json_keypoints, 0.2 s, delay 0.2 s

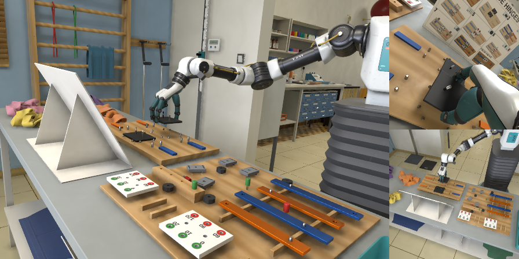R 477 -641 89, -1 -1 -100, 98 -21 -1, 76, tips 15 4 125, 23 96 127, 7 94 125, -10 43 56, -22 42 51. Base. Camera 1222 128 315, -74 -62 -24, -66 75 7
{"arm": {"points": [477.5, -640.2, 208.9, 429.8, -631.0, 89.1, 523.5, -650.8, 88.6], "thumb": [15.1, 4.2, 124.9], "index": [23.4, 96.0, 126.8], "middle": [6.8, 93.9, 125.1], "ring": [-10.2, 42.8, 55.9], "little": [-22.0, 42.2, 50.8]}, "base": [0.0, 0.0, 0.000]}

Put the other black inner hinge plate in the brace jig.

{"arm": {"points": [464.8, -654.0, 173.6, 425.0, -647.6, 53.6, 504.8, -660.5, 53.7], "thumb": [14.7, 20.3, 124.8], "index": [23.4, 94.5, 127.1], "middle": [6.6, 81.3, 124.1], "ring": [-10.6, 42.3, 55.8], "little": [-21.7, 42.2, 50.7]}}
